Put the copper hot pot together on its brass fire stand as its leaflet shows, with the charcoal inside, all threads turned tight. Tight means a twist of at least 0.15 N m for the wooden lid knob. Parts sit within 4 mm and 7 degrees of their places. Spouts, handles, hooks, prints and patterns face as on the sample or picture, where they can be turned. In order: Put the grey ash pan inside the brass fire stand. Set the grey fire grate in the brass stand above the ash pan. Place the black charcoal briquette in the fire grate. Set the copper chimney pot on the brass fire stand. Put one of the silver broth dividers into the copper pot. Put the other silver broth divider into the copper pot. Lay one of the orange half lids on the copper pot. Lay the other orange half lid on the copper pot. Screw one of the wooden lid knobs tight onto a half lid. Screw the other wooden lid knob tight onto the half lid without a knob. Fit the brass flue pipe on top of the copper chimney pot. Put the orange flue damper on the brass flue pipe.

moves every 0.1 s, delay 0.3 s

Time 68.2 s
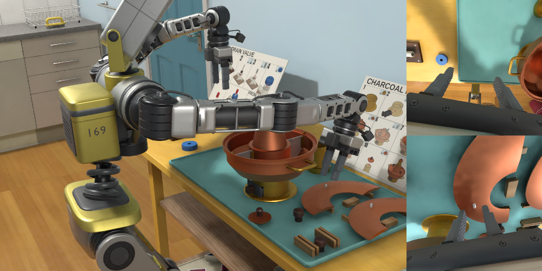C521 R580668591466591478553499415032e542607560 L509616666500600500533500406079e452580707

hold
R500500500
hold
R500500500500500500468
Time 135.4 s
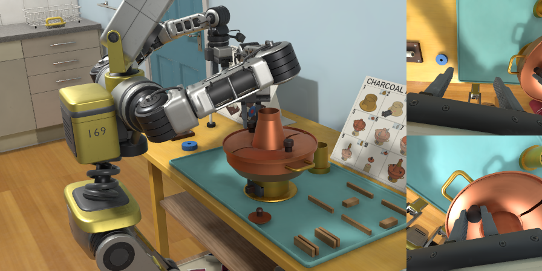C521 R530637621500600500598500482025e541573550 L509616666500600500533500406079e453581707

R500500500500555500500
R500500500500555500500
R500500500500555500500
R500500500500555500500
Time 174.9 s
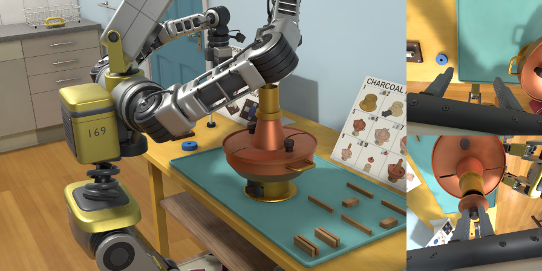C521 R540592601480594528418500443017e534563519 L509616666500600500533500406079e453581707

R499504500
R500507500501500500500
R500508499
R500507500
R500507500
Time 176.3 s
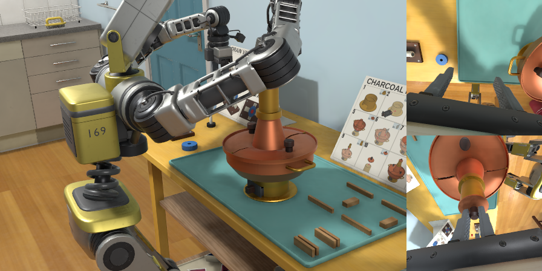C521 R540597601481594529418500443017e535565518 L509616666500600500533500406079e453581707

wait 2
R502493498
R503484494
R505475490
R508471484
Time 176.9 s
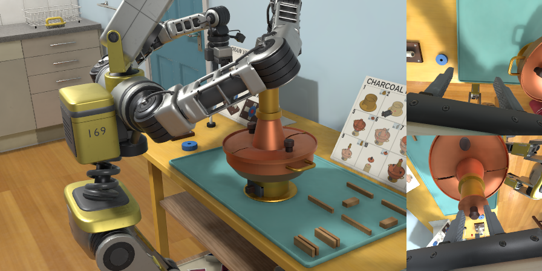C521 R540597601481594529418500443037e535565518 L509616666500600500533500406079e453581707

R510478473
R512487462
R513496455
R513501455
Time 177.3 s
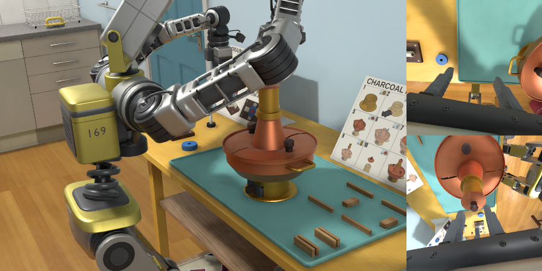C521 R543588597481594529418500443037e533563517 L509616666500600500533500406079e453581707

R510503466
R507503479
R503502490
hold
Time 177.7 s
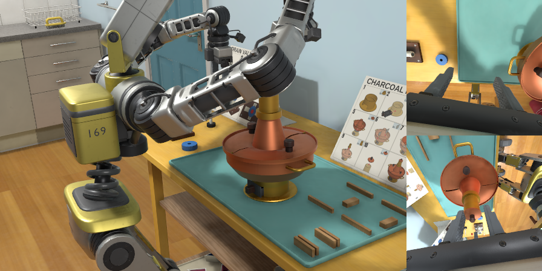C521 R548585579481594529418500443037e530567506 L509616666500600500533500406079e453581707

hold
R500500501
hold
hold
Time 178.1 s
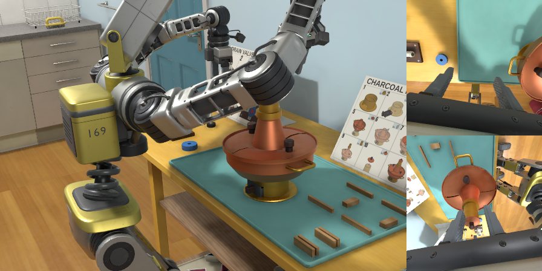C521 R550586573481594529418500443037e529569502 L509616666500600500533500406079e453581707

hold
hold
hold
hold
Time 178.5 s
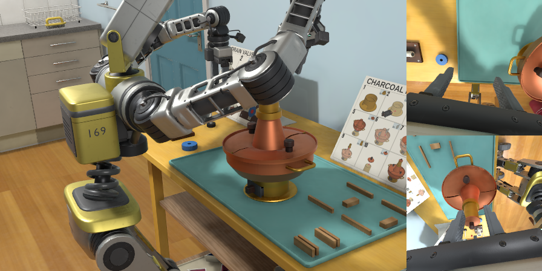C521 R550586573481594529418500443037e529568502 L509616666500600500533500406079e453581707

hold
hold
hold
hold
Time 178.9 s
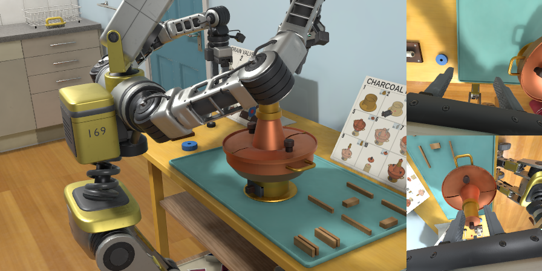C521 R550586573481594529418500443037e529568502 L509616666500600500533500406079e453581707

done
